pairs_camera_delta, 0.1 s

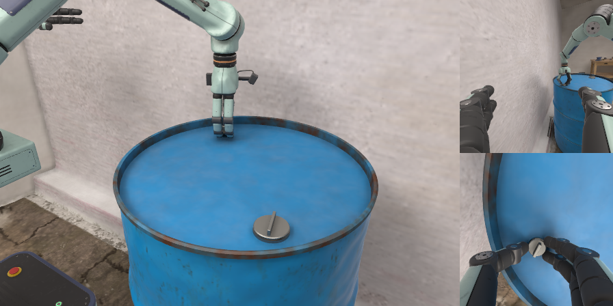R -11 -72 1043, 1 88 47, -13 47 -87, 26, tips 0 -26 176, 15 23 178, -15 22 178. L -567 -448 1262, 98 14 -12, -18 49 -86, 152, tips 0 92 177, 15 -91 178, -15 -91 178. Camera 1306, -1 -88 -47

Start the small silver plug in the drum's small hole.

R: position x=+0 y=+1 z=+1 rotation rx=+0.2 ry=+23.4 rz=+12.5 grip=-14 thumb thumb_x=+0 thumb_y=+12 thumb_z=-4 index index_x=+0 index_y=-9 index_z=-3 middle middle_x=+0 middle_y=-9 middle_z=-3 | L: position x=+0 y=+0 z=+0
